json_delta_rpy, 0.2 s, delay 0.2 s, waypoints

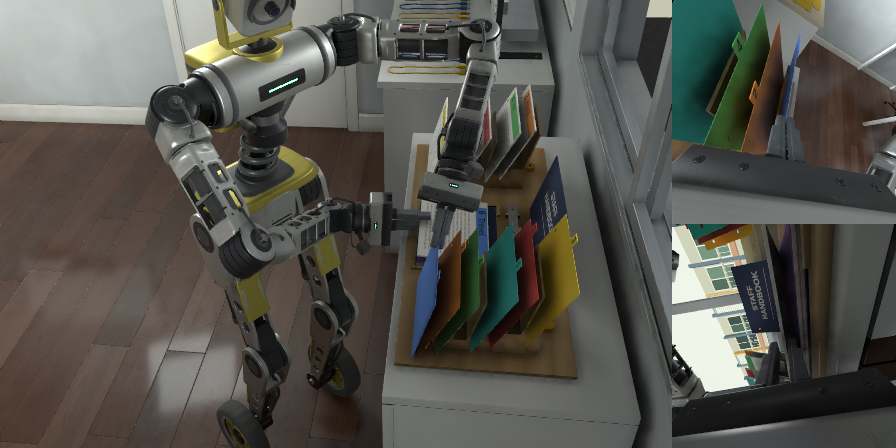R 359 159 920, 70 71 -6, 1 -9 -100, 13. L 508 27 1024, 30 -66 -69, -75 -61 26, 1. Base. Camera 1175 -778 1894, -60 51 -62, 67 74 -5

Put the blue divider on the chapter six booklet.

{"right": {"position": {"x": 4.0, "y": -10.4, "z": 0.0}, "rotation": {"roll": 0.1, "pitch": -0.2, "yaw": 0.0}}, "left": {"position": {"x": 3.4, "y": 3.7, "z": 10.0}, "rotation": {"roll": -0.4, "pitch": -0.2, "yaw": 0.0}, "grip": 0.00}}
